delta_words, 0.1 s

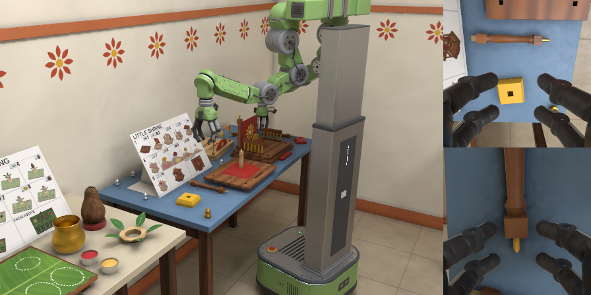R 246 862 2686, 1 100 -1, -37 0 -93, 37, tips 18 -27 147, 18 26 146, -18 27 146, -18 -26 147. L -66 640 1859, 0 100 0, 85 0 -52, 37, tips 19 27 147, 18 -26 147, -18 -26 147, -18 26 147. Base. Camera 895, 0 34 94, 100 0 0

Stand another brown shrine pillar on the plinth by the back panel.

R down 14 tipaway 0 close 1t500500500i500500500m500499500r500500500 L open 1t500500500i500500500m500500500r500499500
